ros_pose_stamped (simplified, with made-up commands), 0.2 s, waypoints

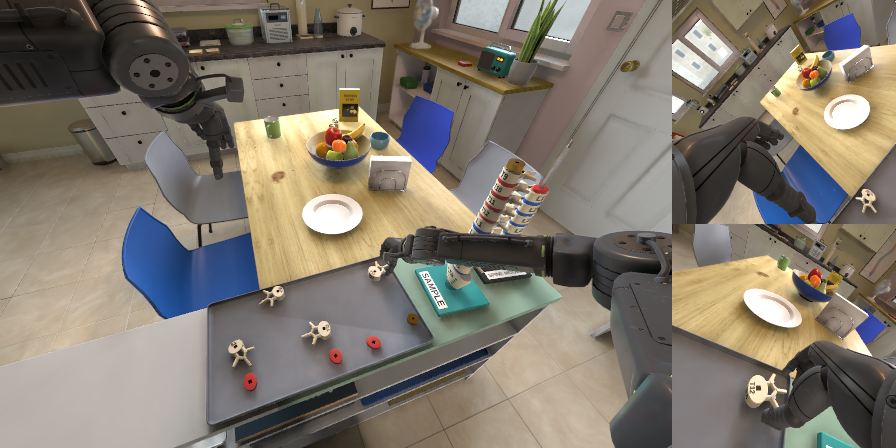R 567 -209 71, -1 22 -98, 100 -2 -1, 32, tips 12 8 105, 12 70 106, 5 37 62, -8 34 55, -18 33 50. L 556 120 434, 0 0 -100, -100 0 0, 81, tips 13 10 103, 18 -89 104, 3 -90 105, -11 -90 102, -24 -88 86. Base. Head -8 44. Camera 136 -12 664, 71 -10 -70, -14 -99 0
right_pose: {position: {x: 0.5668, y: -0.2087, z: 0.0713}, orientation: {x: -0.712, y: -0.694, z: -0.074, w: 0.081}}
right_gripper: {position: 0.0323}
right_thumb: {thumb_x: 0.0123, thumb_y: 0.0085, thumb_z: 0.1049}
right_index: {index_x: 0.0123, index_y: 0.0697, index_z: 0.1058}
right_middle: {middle_x: 0.0048, middle_y: 0.0369, middle_z: 0.0622}
right_ring: {ring_x: -0.0082, ring_y: 0.0338, ring_z: 0.0554}
right_little: {little_x: -0.0179, little_y: 0.0328, little_z: 0.0498}
left_pose: {position: {x: 0.5560, y: 0.1200, z: 0.4343}, orientation: {x: 0.707, y: -0.707, z: -0.001, w: 0.000}}
left_gripper: {position: 0.0806}
left_thumb: {thumb_x: 0.0126, thumb_y: 0.0104, thumb_z: 0.1033}
left_index: {index_x: 0.0177, index_y: -0.0891, index_z: 0.1042}
left_middle: {middle_x: 0.0034, middle_y: -0.0896, middle_z: 0.1052}
left_ring: {ring_x: -0.0105, ring_y: -0.0901, ring_z: 0.1021}
left_little: {little_x: -0.0237, little_y: -0.0879, little_z: 0.0857}
base: {forward: 0.0000, left: 0.0000, turn_left: 0.000}
head: {pan: -0.139, tilt: 0.767}

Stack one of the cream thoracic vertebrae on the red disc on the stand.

right_pose: {position: {x: 0.5745, y: -0.2051, z: 0.0705}, orientation: {x: -0.697, y: -0.710, z: -0.071, w: 0.077}}
right_thumb: {thumb_x: 0.0123, thumb_y: 0.0083, thumb_z: 0.1049}
right_index: {index_x: 0.0124, index_y: 0.0699, index_z: 0.1058}
right_middle: {middle_x: 0.0047, middle_y: 0.0369, middle_z: 0.0623}
right_little: {little_x: -0.0177, little_y: 0.0328, little_z: 0.0499}
left_pose: {position: {x: 0.5557, y: 0.1198, z: 0.4345}, orientation: {x: 0.707, y: -0.707, z: -0.001, w: 0.001}}
base: {forward: 0.0000, left: -0.0001, turn_left: 0.000}
head: {pan: -0.141, tilt: 0.767}
